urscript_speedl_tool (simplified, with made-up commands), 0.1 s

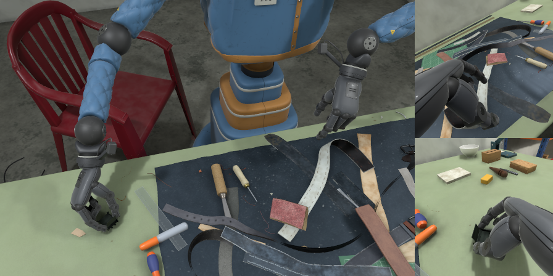R -258 793 440, 48 81 -34, -67 9 -73, 15, tips 16 23 123, 25 66 125, 6 45 64, -14 43 56. L 288 698 665, -33 94 5, 0 -6 100, 44, tips 17 -5 123, 27 -88 125, 6 -43 75, -13 -40 66. Camera 813, -1 75 66, 100 2 0

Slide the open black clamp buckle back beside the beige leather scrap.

right: speedl(in_tool([0.005, 0.032, 0.019, -0.01, -0.08, 0.03]), a=5)
right: rq_move(253)
right: set_thumb([0.006, -0.026, 0.008])
right: set_index([0.010, 0.020, 0.010])
right: set_middle([0.000, 0.000, 0.000])
right: set_ring([0.000, 0.000, 0.000])
left: speedl(in_tool([0.000, 0.000, 0.000, 0.00, 0.00, 0.00]), a=5)
left: rq_move(138)
left: set_thumb([0.000, 0.000, 0.000])
left: set_index([0.000, 0.000, 0.000])
left: set_middle([0.000, 0.000, 0.000])
left: set_ring([0.000, 0.000, 0.000])
